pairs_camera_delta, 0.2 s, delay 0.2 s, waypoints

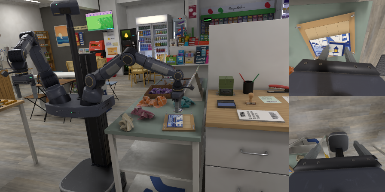R -653 1 1120, 8 96 29, -94 -2 33, 110. L 217 84 1284, 7 96 29, -43 29 -86, 49. Base. Camera 576, -8 -96 -28

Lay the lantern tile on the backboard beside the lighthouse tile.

R: position x=+0 y=+0 z=+0 | L: position x=+48 y=+60 z=-30 rotation rx=-1.2 ry=-14.1 rz=-4.7 grip=-6 | base forward=+0 left=+0 turn_left=+0.0
